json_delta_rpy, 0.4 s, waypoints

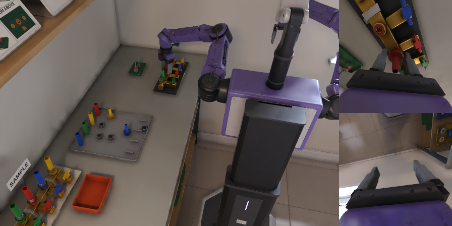R 544 -59 291, 0 0 -100, 0 100 0, 94. L 458 544 74, 0 0 -100, -64 -77 0, 46. Base. Camera -910 156 1046, 71 19 -68, 26 -97 -1

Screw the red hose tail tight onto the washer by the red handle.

{"right": {"position": {"x": 0.1, "y": -0.2, "z": -0.2}}, "left": {"position": {"x": 0.1, "y": 0.0, "z": -0.3}, "rotation": {"roll": 0.0, "pitch": 0.0, "yaw": 53.9}}, "base": {"forward": 0.0, "left": 0.0, "turn_left": -0.1}}
